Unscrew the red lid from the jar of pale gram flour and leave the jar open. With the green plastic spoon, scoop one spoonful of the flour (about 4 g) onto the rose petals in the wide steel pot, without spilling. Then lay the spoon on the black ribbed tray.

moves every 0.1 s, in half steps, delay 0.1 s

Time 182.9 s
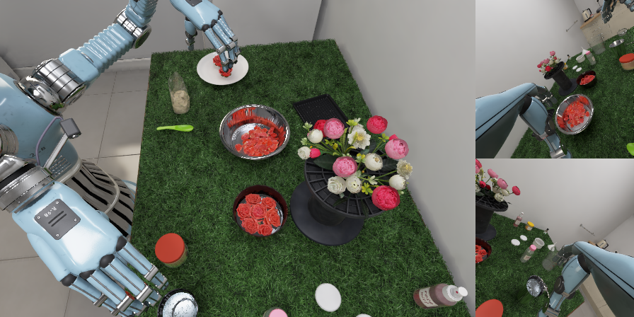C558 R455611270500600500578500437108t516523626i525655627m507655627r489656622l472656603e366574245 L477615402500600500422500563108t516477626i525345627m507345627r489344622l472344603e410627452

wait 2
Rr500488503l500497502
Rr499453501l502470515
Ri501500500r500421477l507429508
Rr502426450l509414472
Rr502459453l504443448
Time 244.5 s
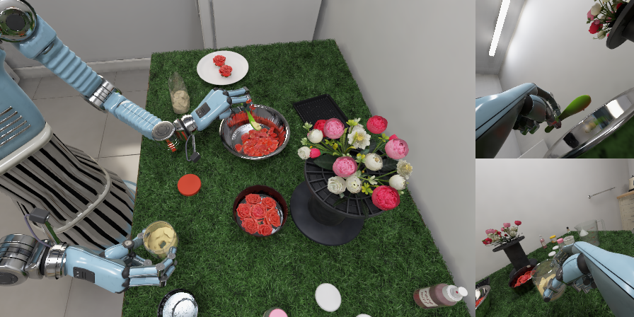C558 R453645285549550572583500444058t517553628i526629628m507627627r490565558l478563551e326636261 L501652388565566538442575468000t515419626i524408627m506407627r490435557l478437551e387652404

L502508498501498525500
L504504499502498523500
L504502501499496524500
L504500501497496526500
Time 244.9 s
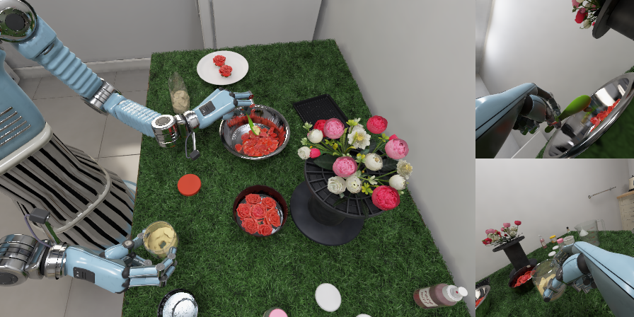C558 R453645285549550572583500444058t517553628i526629628m507627627r490565558l478563551e326636261 L501655388550577539429562467000t515419626i524408627m506407627r490435557l478437551e389652401

L506496499496496530500e531496486
L506494499496494532500
L508494500495492534500
L508492500495492534500
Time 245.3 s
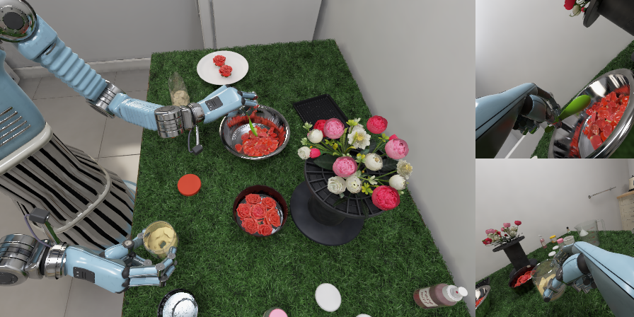C558 R453645285549550572583500444058t517553628i526629628m507627627r490565558l478563551e326636261 L502655388530588538418544463000t515419626i524408627m506407627r490435557l478437551e395651397

L506490499495494534500
L506492501494494531500
L508494502494494529500
L508492500496494530500
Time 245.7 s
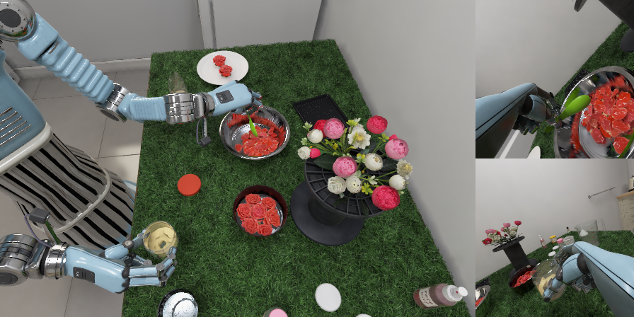C558 R453645285549550572583500444058t517553628i526629628m507627627r490565558l478563551e326636261 L502654388505594535412521457000t515419626i524408627m506407627r490435557l478437551e406648390

L506492499497494526500
L504494501496494520500
L502496500498496512500
L500498500
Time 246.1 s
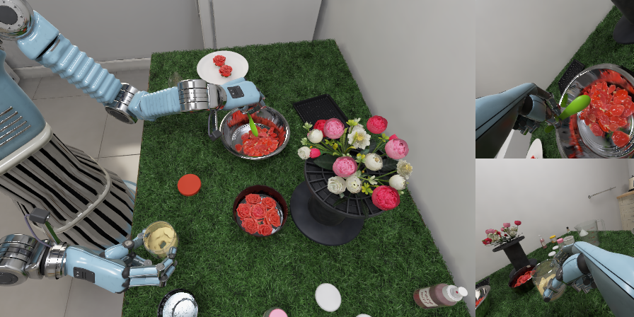C558 R453645285549550572583500444058t517553628i526629628m507627627r490565558l478563551e326636261 L503653387485594532412502453000t515419626i524408627m506407627r490435557l478437551e415644385

hold
hold
R500506500 L504482503499504496500
R500516500 L509464504496506491500
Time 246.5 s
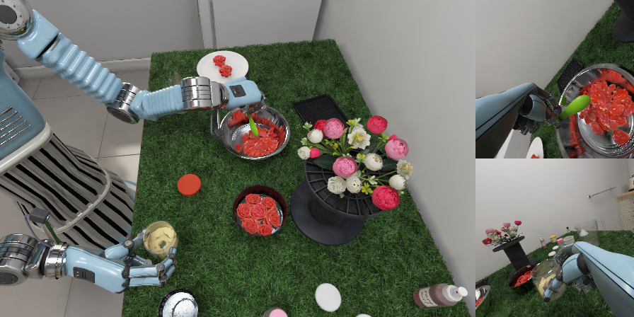C558 R453645285549550572583500444058t517553628i526629628m507627627r490565558l478563551e326636261 L503652387483593531412500453000t515419626i524408627m506407627r490435557l478437551e416643385

R500522500 L515452507494508487500
R500526500e496516522 L522450510493510482500
R498530502e494522529 L536462515493510482500
R498532502e493518523 L550476518495508483500
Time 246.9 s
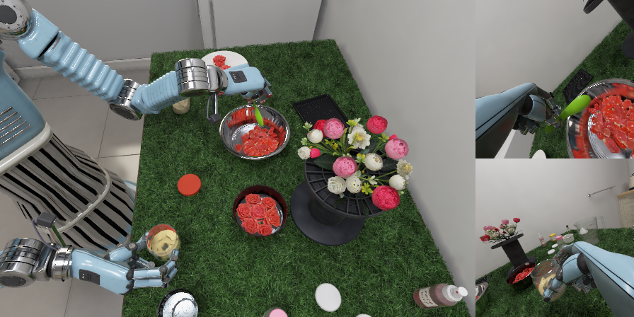C558 R453651285548550572583500444058t517553628i526629628m507627627r490565558l478563551e325638263 L508642389496596528409508459000t515419626i524408627m506407627r490435557l478437551e418642387

R500532500e496516520 L565490521495508485500
R500532498e498516522 L575502523495510485500
R500530500e499512518 L579508525495508483500
R498530502e497508514 L577510525495508483500
